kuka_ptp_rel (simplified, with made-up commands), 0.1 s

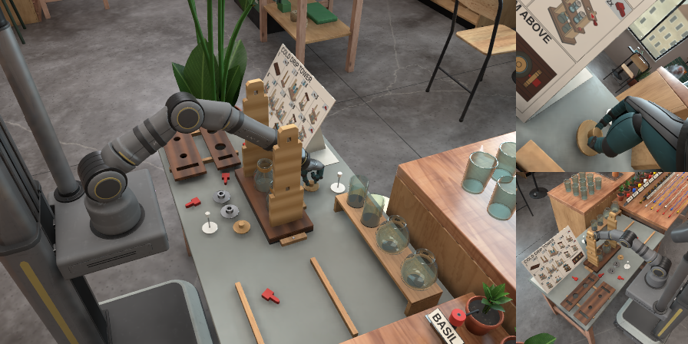R joints -10 57 -15 73 36 16 -26, 664 12 30, 0 0 -100, 100 0 0, 6, tips 13 25 104, 13 50 105, 6 37 57. Torso joints 468. Base. Camera 169 -904 1011, 24 70 -67, 94 -34 -3

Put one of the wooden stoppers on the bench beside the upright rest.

PTP_REL {A1 -0.72, A2 -1.67, A3 -1.13, A4 0.40, A5 -0.51, A6 1.50, A7 0.84}
GRIP(0.0)
